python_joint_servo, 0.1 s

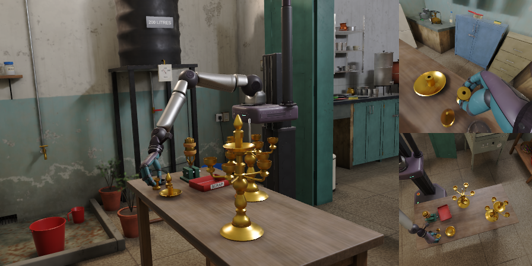R joints 5 82 30 64 39 14 -57, 673 253 33, -18 42 -89, 92 38 0, 14, tips 15 32 124, 24 61 126, 6 59 125, -9 41 57, -21 41 53. Torso joints 735. Base. Camera 990 1696 462, -34 -93 -15, -94 35 -5
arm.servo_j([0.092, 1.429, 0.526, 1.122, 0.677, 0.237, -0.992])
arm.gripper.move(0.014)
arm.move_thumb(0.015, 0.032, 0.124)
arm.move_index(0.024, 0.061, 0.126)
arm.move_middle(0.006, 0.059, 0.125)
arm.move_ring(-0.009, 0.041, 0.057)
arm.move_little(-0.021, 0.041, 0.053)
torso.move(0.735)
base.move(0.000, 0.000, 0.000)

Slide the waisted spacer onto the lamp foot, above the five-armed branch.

arm.servo_j([0.089, 1.317, 0.537, 1.246, 0.704, 0.164, -0.945])
arm.gripper.move(0.000)
arm.move_thumb(0.016, 0.041, 0.121)
arm.move_index(0.023, 0.056, 0.124)
arm.move_middle(0.006, 0.056, 0.123)
arm.move_ring(-0.010, 0.042, 0.057)
arm.move_little(-0.021, 0.041, 0.051)
